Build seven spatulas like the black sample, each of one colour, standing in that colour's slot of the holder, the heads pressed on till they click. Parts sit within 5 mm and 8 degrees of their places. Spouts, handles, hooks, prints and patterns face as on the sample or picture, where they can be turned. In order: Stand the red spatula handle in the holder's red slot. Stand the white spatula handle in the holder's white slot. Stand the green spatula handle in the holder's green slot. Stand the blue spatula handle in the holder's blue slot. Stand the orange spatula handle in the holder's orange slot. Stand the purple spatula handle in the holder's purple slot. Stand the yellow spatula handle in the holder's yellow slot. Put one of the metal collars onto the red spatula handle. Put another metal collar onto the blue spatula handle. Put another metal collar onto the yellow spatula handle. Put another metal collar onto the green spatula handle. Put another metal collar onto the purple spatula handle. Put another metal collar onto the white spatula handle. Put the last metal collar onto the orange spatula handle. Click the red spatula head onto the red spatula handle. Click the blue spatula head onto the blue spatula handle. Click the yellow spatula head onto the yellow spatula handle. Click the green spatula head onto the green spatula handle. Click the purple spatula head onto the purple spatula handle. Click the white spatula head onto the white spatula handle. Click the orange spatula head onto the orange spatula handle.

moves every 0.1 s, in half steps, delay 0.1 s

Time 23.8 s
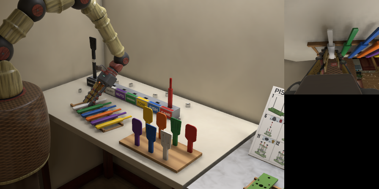C524 R433712694443570458559500419021e428577684

hold
hold
hold
hold
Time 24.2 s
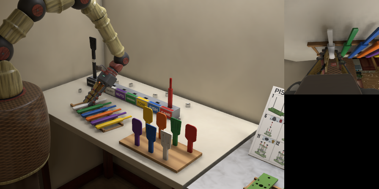C524 R433712694443570458559500419020e428577684

hold
R501480498
R500462500501498498500
R504440507499494498500
R510428517499488496500
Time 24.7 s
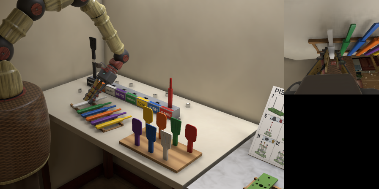C524 R433706694444571457560499420020e425572683

R523432539513484481500
R531446554530482465500
R529456555547486450500
R528462551554492444500
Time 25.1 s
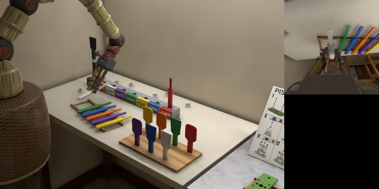C524 R438696702462584463568499427020e418560681

R527464547562496440500
R527466545564496439500
R527466545564496439500
R526466542561496442500
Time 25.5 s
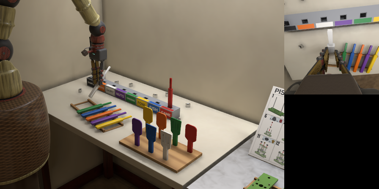C524 R444689712503600503571500429020e400538667

R524468542560496446500
R526462549560496446500
R530454556561496444500
R530454556545496456500
